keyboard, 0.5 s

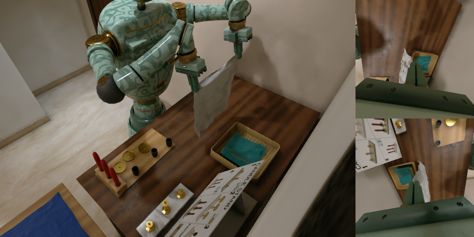R 53 530 669, 22 97 -12, -71 24 66, 2. L 259 526 892, 18 97 -17, 72 -24 -65, 2. Base. Camera 897, -2 72 69, 100 2 0

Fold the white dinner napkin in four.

R> z3
